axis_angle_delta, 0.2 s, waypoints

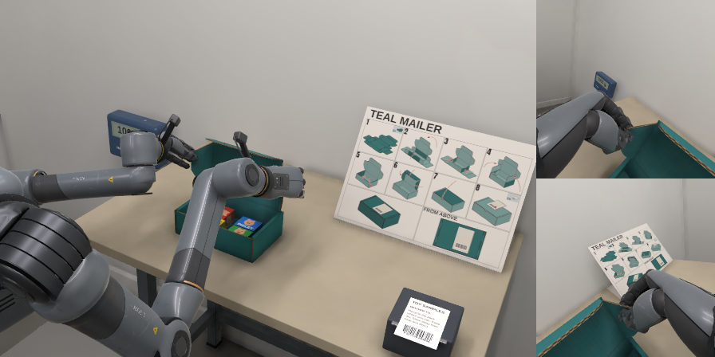R 723 -185 169, 65 49 -58, 61 -79 1, 0, tips 16 40 122, 24 53 124, 6 54 124, -13 57 119. L 690 60 168, 74 -34 -58, -41 -91 0, 0, tips 16 -41 122, 24 -53 125, 6 -56 124, -13 -48 121. Base. Camera -269 -788 801, 74 48 -48, 57 -82 5

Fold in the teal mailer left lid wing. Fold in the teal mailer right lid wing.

right position: -1.3 1.8 -0.2; rotation: 0.10 0.05 -0.99 2.3; thumb: 0.4 2.6 -1.3; index: -0.1 -1.7 -0.8; middle: 0.0 -0.9 -0.4; ring: 0.0 0.0 0.0
left position: -0.9 -1.9 -0.1; rotation: -0.02 0.01 1.00 2.1; thumb: 0.5 -2.5 -1.2; index: -0.2 2.1 -1.0; middle: 0.0 0.9 -0.4; ring: 0.0 0.0 0.0
base: 0.0 0.0 0.0
